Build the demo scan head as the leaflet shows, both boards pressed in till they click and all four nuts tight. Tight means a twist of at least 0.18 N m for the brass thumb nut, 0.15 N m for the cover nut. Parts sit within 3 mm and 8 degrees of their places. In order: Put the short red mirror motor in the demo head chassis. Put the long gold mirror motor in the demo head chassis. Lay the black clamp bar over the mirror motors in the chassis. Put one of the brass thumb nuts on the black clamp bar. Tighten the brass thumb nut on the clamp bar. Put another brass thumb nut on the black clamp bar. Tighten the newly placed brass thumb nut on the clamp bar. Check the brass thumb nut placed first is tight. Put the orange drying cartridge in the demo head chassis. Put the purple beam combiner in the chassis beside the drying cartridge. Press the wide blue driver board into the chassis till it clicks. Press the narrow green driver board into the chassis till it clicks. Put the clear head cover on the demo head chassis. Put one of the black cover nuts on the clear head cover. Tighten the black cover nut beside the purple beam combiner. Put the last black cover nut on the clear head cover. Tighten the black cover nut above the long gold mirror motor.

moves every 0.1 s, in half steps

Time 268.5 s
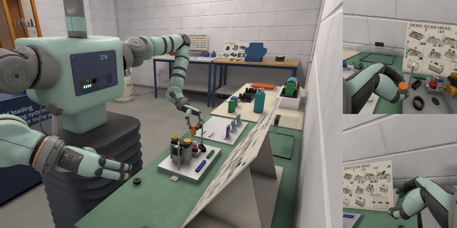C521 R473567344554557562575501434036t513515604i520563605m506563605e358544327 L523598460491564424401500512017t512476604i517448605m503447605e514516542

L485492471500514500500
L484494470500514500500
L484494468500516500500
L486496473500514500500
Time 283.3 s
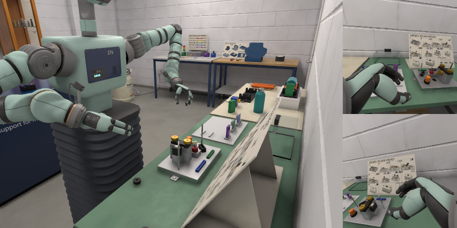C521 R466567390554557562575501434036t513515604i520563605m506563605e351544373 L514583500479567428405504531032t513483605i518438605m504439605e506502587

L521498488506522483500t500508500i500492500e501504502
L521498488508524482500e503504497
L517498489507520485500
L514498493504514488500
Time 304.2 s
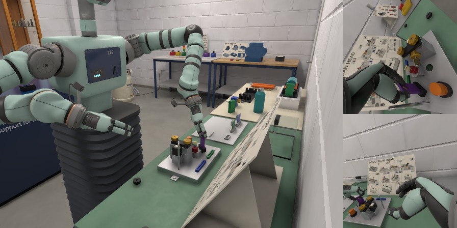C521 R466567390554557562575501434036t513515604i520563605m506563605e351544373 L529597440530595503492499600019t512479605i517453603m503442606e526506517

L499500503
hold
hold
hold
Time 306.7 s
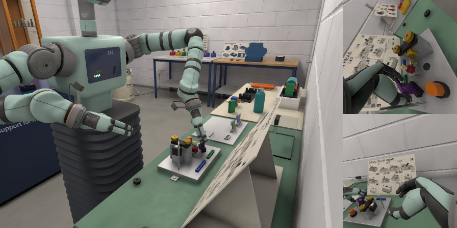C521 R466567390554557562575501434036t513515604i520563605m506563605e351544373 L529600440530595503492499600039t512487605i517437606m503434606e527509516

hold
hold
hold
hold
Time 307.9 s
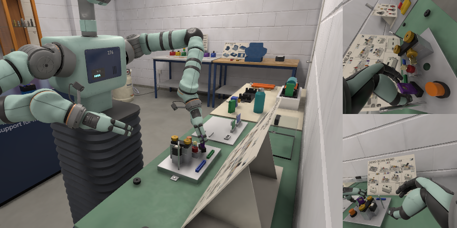C521 R466567390554557562575501434036t513515604i520563605m506563605e351544373 L529600440530595503492499600040t513487605i517435605m503434606e527509516

hold
hold
hold
hold
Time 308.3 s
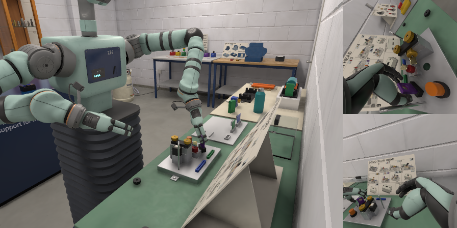C521 R466567390554557562575501434036t513515604i520563605m506563605e351544373 L529600440530595503492499600040t513487605i517435605m503434606e527509516

hold
hold
hold
hold
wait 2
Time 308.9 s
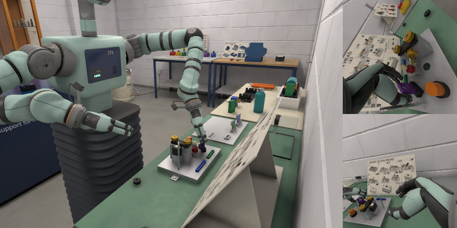C521 R466567390554557562575501434036t513515604i520563605m506563605e351544373 L529600440530595503492499600040t513487605i517435605m503434606e527509516

hold
hold
hold
hold
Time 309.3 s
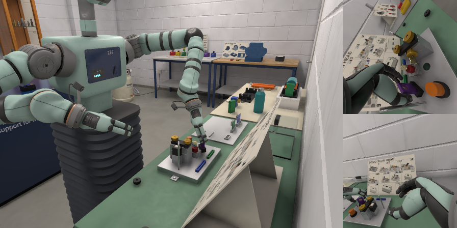C521 R466567390554557562575501434036t513515604i520563605m506563605e351544373 L529600440530595503492499600040t513487605i517435605m503434606e527509516

hold
hold
hold
hold
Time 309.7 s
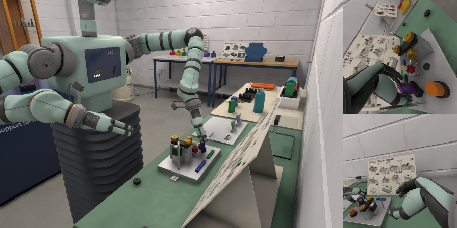C521 R466567390554557562575501434036t513515604i520563605m506563605e351544373 L529600440530595503492499600040t513487605i517435605m503434606e527509516

hold
hold
hold
hold
hold
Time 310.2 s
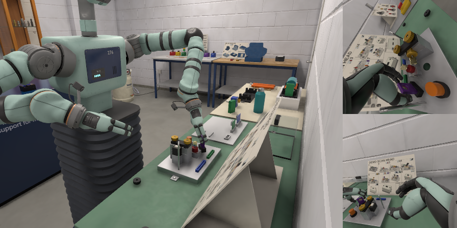C521 R466567390554557562575501434036t513515604i520563605m506563605e351544373 L529600440530595503492499600040t513487605i517435605m503434606e527509516

L493480503
L488460502
L484446504500498500500
L482442509500496500500
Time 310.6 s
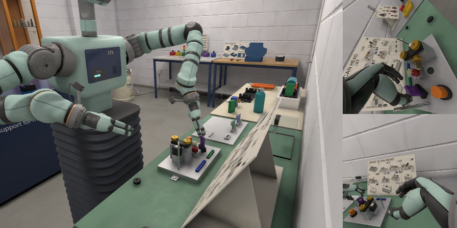C521 R466567390554557562575501434036t513515604i520563605m506563605e351544373 L526592440530595503491499600040t513487605i517435605m503434606e526503517

L487454516498494501500
L494468524499492503500
L500472530500490504500
L504472535498490505500
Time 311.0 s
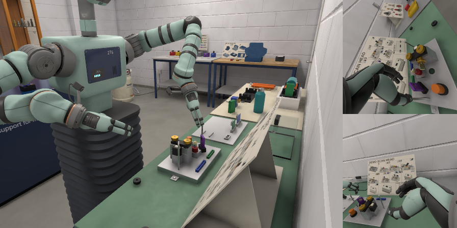C521 R466567390554557562575501434036t513515604i520563605m506563605e351544373 L525585444528596504486500599040t513487605i517435605m503434606e525497522

L507474536497490503500
L513478536499488503500
L516482532499488503500
L517486528499490503500
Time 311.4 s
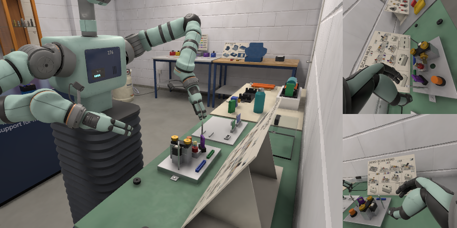C521 R466567390554557562575501434036t513515604i520563605m506563605e351544373 L528580452526597505476502597040t513487605i517435605m503434606e525494530

L522488530499490503500
L526488535497488503500
L527490537497488503500
L525492533499488503500
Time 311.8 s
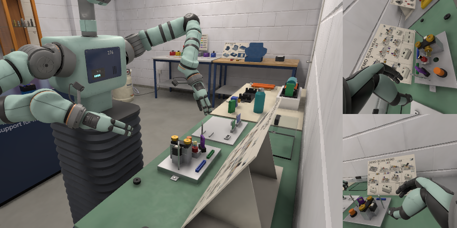C521 R466567390554557562575501434036t513515604i520563605m506563605e351544373 L534579459523597505468503595040t513487605i517435605m503434606e525493538

L526494531499490503500
L528494530499490503500
L532496533498488505500
L532498535498486505500
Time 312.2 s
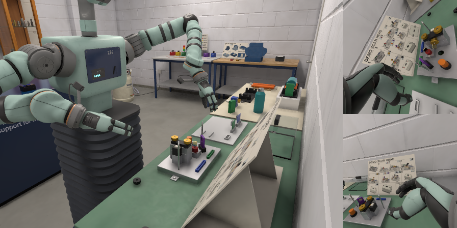C521 R466567390554557562575501434036t513515604i520563605m506563605e351544373 L541578466519598505460503591040t513487605i517435605m503434606e524493545

L529498532499488503500
L528498528498490501500
L531500531497488503500
L535502536497486503500
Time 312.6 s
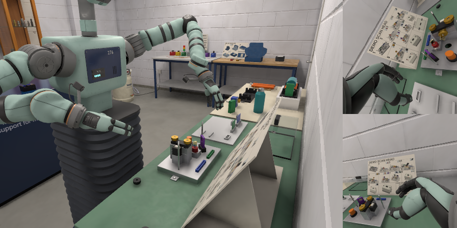C521 R466567390554557562575501434036t513515604i520563605m506563605e351544373 L547579472516599505451503587040t513487605i517435605m503434606e523493551

L532502533499488503500
L528502528499490503500
L530504529497488503500
L534506534497486503500
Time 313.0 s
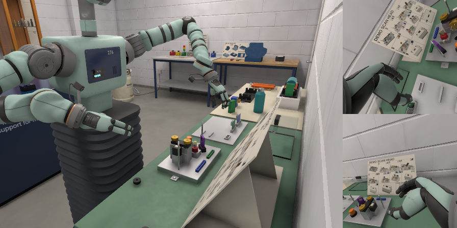C521 R466567390554557562575501434036t513515604i520563605m506563605e351544373 L555580479513599505443503582040t513487605i517435605m503434606e523495555

L532504533499488503500
L528504530499488503500
L529506532497488503500
L532506533497488503500
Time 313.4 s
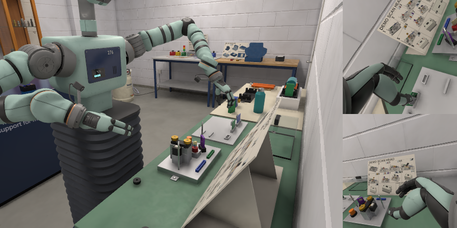C521 R466567390554557562575501434036t513515604i520563605m506563605e351544373 L561582486510599504436503577040t513487605i517435605m503434606e522496559

L532506533499488503500
L532506533499488503500
L529506532497488503500
L528506530497488503500
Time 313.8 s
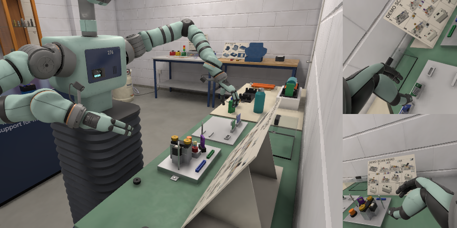C521 R466567390554557562575501434036t513515604i520563605m506563605e351544373 L568584493507600503429502570040t513487605i517435605m503434606e521498561

L531506531499488503500
L532508533499486503500
L529508532499488503500
L526506531497490503500
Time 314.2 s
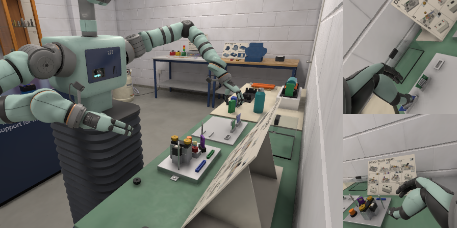C521 R466567390554557562575501434036t513515604i520563605m506563605e351544373 L575586500504600503423501564040t513487605i517435605m503434606e521499562

L532506535497486503500
L541506540497484503500
L541508540497484503500
L534506534499486503500
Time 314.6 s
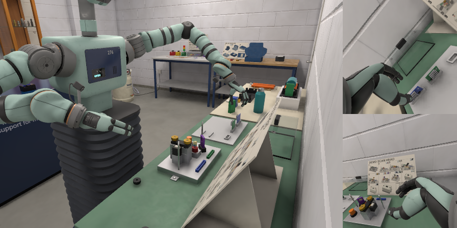C521 R466567390554557562575501434036t513515604i520563605m506563605e351544373 L584589508500600500416500554040t513487605i517435605m503434606e522501562

L520500520498492501500
hold
hold
hold
